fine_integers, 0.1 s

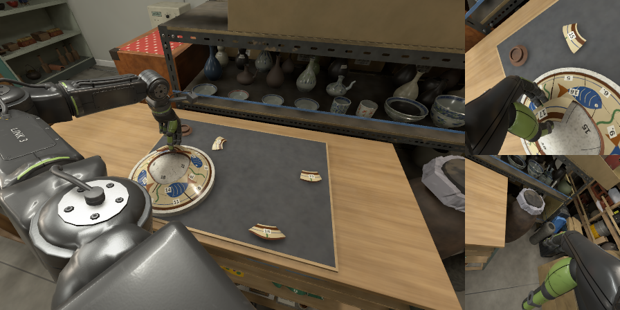R 332 -352 363, 0 0 -100, 100 0 0, 96, tips 15 -12 123, 21 106 124, 4 106 125, -13 107 122, -28 104 102. L 287 567 117, -37 -29 -88, -64 -61 47, 31, tips 14 -25 124, 23 -70 125, 6 -71 125, -10 -43 56, -22 -42 51. Base. Head 46 46. Camera 76 59 593, 49 50 -72, 71 -70 0
33221,-35235,36332,-22211,-22209,7,9600,1497,-1205,12306,2111,10565,12424,396,10633,12532,-1253,10669,12162,-2814,10436,10223,28661,56652,11690,24693,-10808,-3162,3080,1443,-2473,12443,2328,-7021,12486,620,-7086,12505,-987,-4299,5579,-2187,-4176,5085,0,0,0,7949,8002

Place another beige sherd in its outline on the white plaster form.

33235,-35226,36327,-22199,-22198,5,9600,1492,-1200,12307,2113,10562,12425,393,10631,12533,-1256,10666,12164,-2816,10434,10224,28322,56275,10863,24681,-10887,-3279,1636,1431,-3572,12222,2360,-6584,12418,577,-6520,12367,-1000,-4238,5601,-2152,-4177,5083,7,1,2,7932,8001
